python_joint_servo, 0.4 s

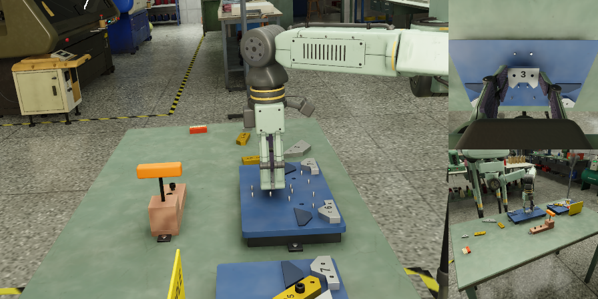R joints -86 103 82 120 -106 -91 -37, 600 165 74, -1 0 -100, 2 -100 0, 57. Torso joints 602. Base. Camera 632 1030 446, 6 -94 -34, -100 -4 -7
arm.servo_j([-1.492, 1.798, 1.424, 2.091, -1.844, -1.588, -0.642])
arm.gripper.move(0.057)
torso.move(0.602)
base.move(0.000, 0.000, 0.000)

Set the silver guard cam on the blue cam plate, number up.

arm.servo_j([-1.492, 1.793, 1.429, 2.093, -1.838, -1.585, -0.644])
arm.gripper.move(0.046)
